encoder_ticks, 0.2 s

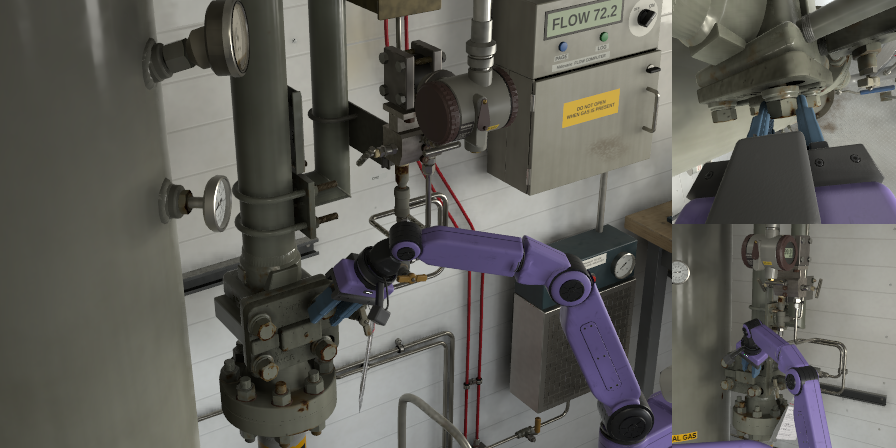R joints -48 31 19 59 -19 66 72, 584 191 1309, 65 -11 -76, -63 -64 -45, 31. Camera 150 1709 2285, 23 -86 -46, -97 -25 -3
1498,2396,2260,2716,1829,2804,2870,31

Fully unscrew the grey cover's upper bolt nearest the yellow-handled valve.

1507,2379,2291,2681,1817,2850,2856,0
